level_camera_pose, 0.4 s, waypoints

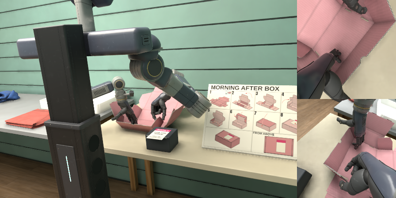R 20 454 1314, 0 93 -37, -85 19 48, 16, tips 15 25 124, 15 69 125, 6 43 74, -10 40 66, -21 39 60. L -181 490 1353, -38 86 -35, -63 -51 -58, 96, tips 15 36 106, 20 -132 104, 5 -111 116, -12 -131 105, -31 -125 84. Base. Camera 532, -2 25 97, 100 8 0
R505613578500593463415519548016t500500500i500500500m500500500r500500500l500500500 L455623588462586465437449442096t500500500i500500500m500500500r500500500l500500500 B500500500

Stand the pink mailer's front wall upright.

R505614579500593463415519548007t500507500i500493500 L454624588459583462439444444096t499500500i502504504m500478490r500500499
